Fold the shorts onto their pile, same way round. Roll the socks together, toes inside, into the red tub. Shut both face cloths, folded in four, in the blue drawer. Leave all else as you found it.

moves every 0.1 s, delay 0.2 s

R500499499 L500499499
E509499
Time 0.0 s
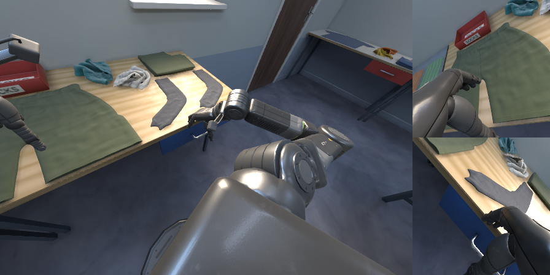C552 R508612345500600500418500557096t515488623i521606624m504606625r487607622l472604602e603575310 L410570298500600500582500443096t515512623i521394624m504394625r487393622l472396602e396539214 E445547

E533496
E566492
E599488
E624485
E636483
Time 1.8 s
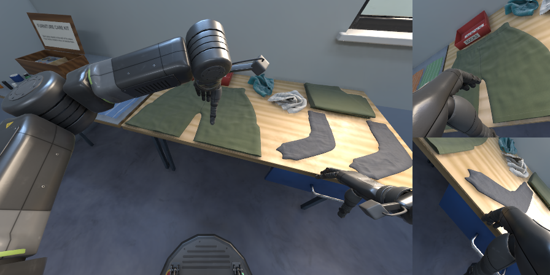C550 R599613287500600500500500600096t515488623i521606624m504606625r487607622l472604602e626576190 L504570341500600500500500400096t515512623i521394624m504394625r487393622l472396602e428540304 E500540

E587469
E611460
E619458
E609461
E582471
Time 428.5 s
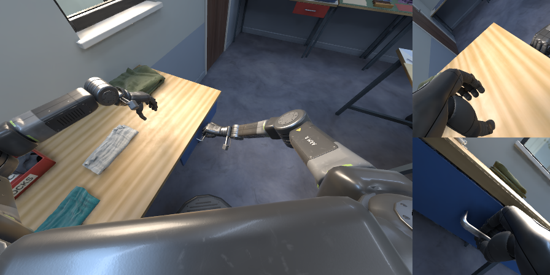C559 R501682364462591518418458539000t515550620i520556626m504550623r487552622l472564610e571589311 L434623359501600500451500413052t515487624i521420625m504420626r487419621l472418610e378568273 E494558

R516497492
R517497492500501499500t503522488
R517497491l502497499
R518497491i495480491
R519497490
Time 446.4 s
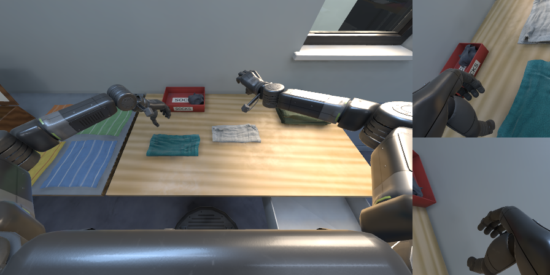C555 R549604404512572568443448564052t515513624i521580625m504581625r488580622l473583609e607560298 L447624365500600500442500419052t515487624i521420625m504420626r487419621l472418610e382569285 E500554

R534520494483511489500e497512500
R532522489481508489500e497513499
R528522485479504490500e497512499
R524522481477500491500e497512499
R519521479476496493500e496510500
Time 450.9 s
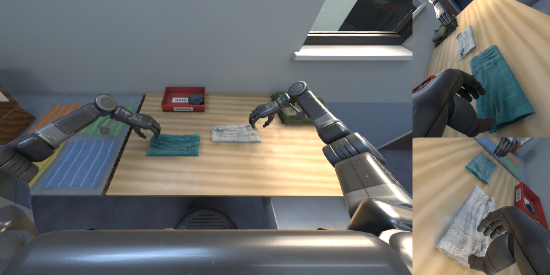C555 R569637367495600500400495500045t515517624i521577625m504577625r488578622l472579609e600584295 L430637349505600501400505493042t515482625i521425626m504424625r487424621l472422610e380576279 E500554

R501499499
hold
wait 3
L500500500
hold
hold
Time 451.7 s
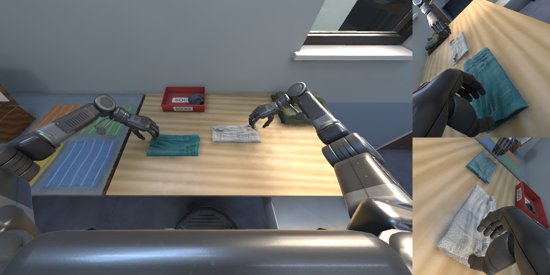C555 R569638367495600500400495500045t515517624i521577625m504577625r488578622l472579609e600585295 L429638348506600500400506500042t515482625i521425626m504424625r487424621l472422610e380575280 E500554

hold
R499508499i500499500m500499500r500499500l500499500 L501508499500500501500t500499500m500501501r500501500l500501500
R497517499500500499500 L503517498
R496523499 L504522498500500502500m500501500
R496521499500500499500 L504521499
R497517499 L503517499
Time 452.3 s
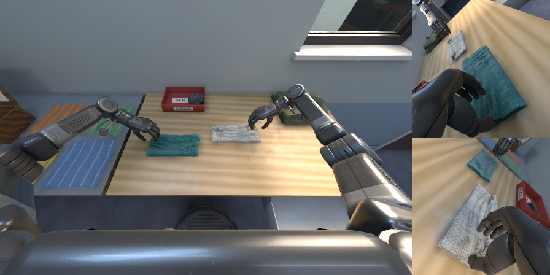C555 R568642367495600500400495500044t515517624i521576625m504576625r488577622l472579609e599586295 L430642348505600500400505500041t515481625i521425626m504425626r487424621l472422610e381577280 E500554

R499512499 L501512499
R500509498 L500508499
R501509498 L500509499
R501509499 L500509499
R500508500t500503500i500497500m500497500r500497500l500498500 L501508499t500498500i500503500m500503500r500503500l500501500
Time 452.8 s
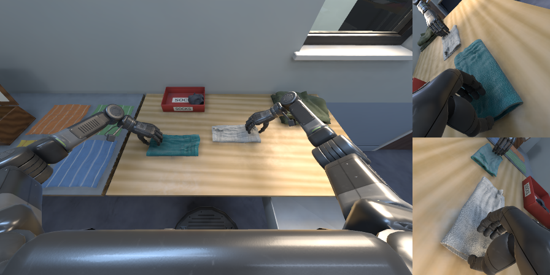C555 R567650367496600500400496500044t515517624i521576625m504576625r488577622l472579609e595589296 L431650347504600500400504500041t515481625i521425626m504425625r487424621l472422610e384581281 E500554

R499504500t500506500m500499500r500494500l500494500 L501505499t500493499i500504499m500502500r500507500l500507500
R498502499t501516497i499491498m500496499 L502503499t501485497i500508498m500503499
Rt502528492i499485496m500493498r500495500l500495500 Lt502474493i500514497m500506499r500505500l500506500
R498502499t503532488i499481495m500490497r500496500l500496500 L501502499t503470489i499517496m500508498r500503500l500503500
Rt502524490i500484496m500490498r500495500l500495500 L501502499t502476490i499516496m500509498r500503500l500503500
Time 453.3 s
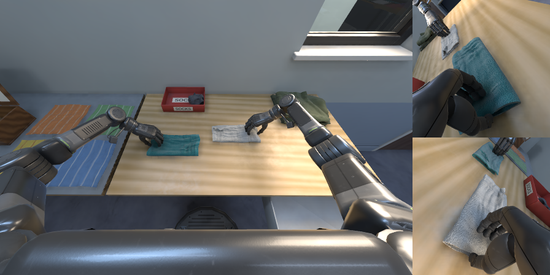C555 R567653368496600500400496500036t515523624i521573625m504574625r488572622l472574609e593589297 L431653348504600500400504500032t516475624i521428625m504428625r487430621l472428610e385582282 E500554

R498501499t501515494i500488497m500492499r500495500l500495500 L502502499t502484493i499514496m500508498r500505500l500505500
R498501499t501515494i500487497m501494499r500495500l500495500 Lt502488495
R498501499t501516494i499486497m501494500r500495500l500496500 L502501499t503487495i500515496m500507499r500504500l500505500
R498501499t502518492i499485496m500493499r500496500l500496500 L502502499t503486494r500503500
R498502499m500493499r500496500l500496500 L503502498t503484493i500516495m501508499r500504500l500503499
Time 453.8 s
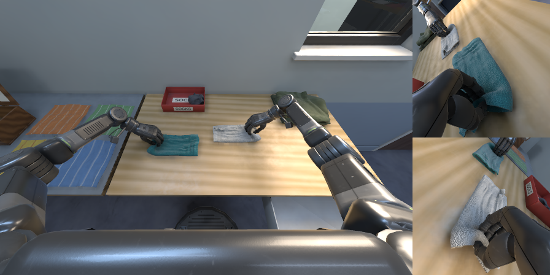C555 R566653368496600500400496500006t517542619i521563623m504563623r488565622l472567609e593590297 L432653348504600500400504500003t515455618i520437624m504436623r487436621l472434610e385583282 E500554

R498502499t502520491i500484495m500493498r500496500l500496500 L503502498t503483492i499517494m501508498r500504500l500503499
R498502499t502521490i500483494m501493498l500497500 Lt503482492l500503500
R497502498r500497500l500498500 L503502498t503481491i499518493m500508497r500502500
R497502498t502522490i499483494m500493498l500498500 L503503498m500508497r500502500l500502500
R498502498r500498500 L503503498m500509497r500502500
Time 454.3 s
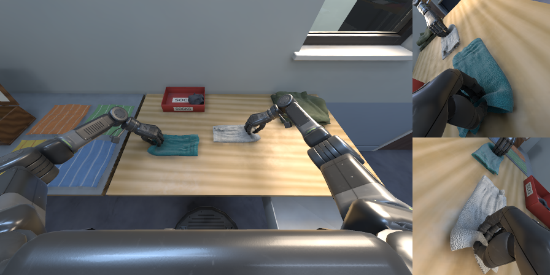C555 R565653368496600500400496501004t517541621i522561624m504560624r488559622l472561609e593590297 L433653348504600500400504500002t516455619i521438625m504438624r487441621l472439609e385583282 E500554

R498502499t501523489i498482494m500492498l500498500 L503503498
Rt501524488m500492497r500498499l500498500 L503503498t502480490i498519493l500501500
Ri498481493
Rt502525488m500492497r500498500l500498500 Lr500501500
Lt503479490m500509497
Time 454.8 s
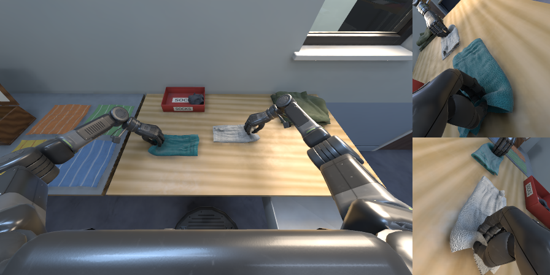C555 R564653368496600500400496501003t517541621i521560625m504559624r488556622l472558609e593590297 L434653348504600500400504500002t516455620i522438625m504439625r487443622l472441609e385583283 E500554

R500503499 Li498519493l500501500
Rt502526487i499480492m501491496r500498500l500499500 Lr500501500
Lt503478489i498520492m501510496r500502500
L501503499l500501500
hold
Li500521492
R500501499 L501501499
R499496499 L501496499
R499491499 L502491499m501510496l500501500
R499487499t503526487i500479492 L502488499r500501500
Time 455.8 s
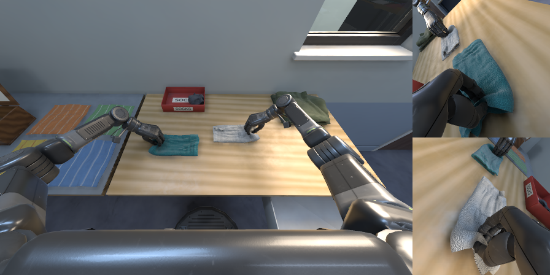C555 R563653368496600500400496500003t517541622i520561625m504558625r488553622l472556609e593590297 L434653348504600500400504500001t515455620i519439626m504439625r487445622l472443609e385583283 E500554

R499485499l500499500 L501486499
R499485498 L501485499m500511496e496491500
R500485499t502527486m501490496r500499500 L501485499t504477488
R500486499e505493501 L501486499
R499486499i498478491 L501486499i501522491r500501500
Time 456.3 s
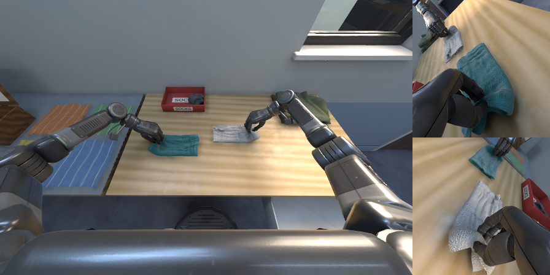C555 R563647367496600500400496500003t517541622i522561626m504558625r488553622l472555609e596589295 L435647348504600500400504500001t515455621i519439626m504439626r487445622l472444609e384580282 E500554

R499487499l500499500 L501486499m501511495
R499486499 L501486498l500501500
R499486499 L501486499
R500488499t503528486 L501488499t503476488
hold
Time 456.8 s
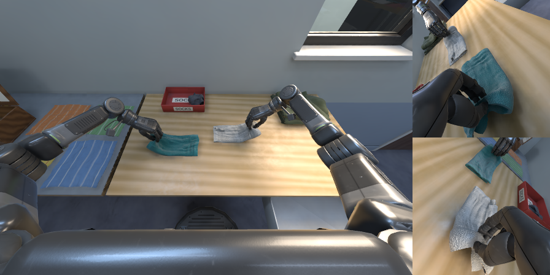C555 R562640367496600500400496501003t517541622i520561626m504557625r488552622l472554609e598587295 L435640347504600500400504500001t516455621i522439626m503439626r487446622l472445609e382577281 E500554

R500497499
Ri500477491m500490496r500499500 Lm501512495r500501500
Li498523491
R500499499 L501498499
R496492499t503529485l500499500 L504491499t503476487
R492483499m501490495r500499500 L507483500r500501500l500501500
R490477499500501500500 L509478500500499500500
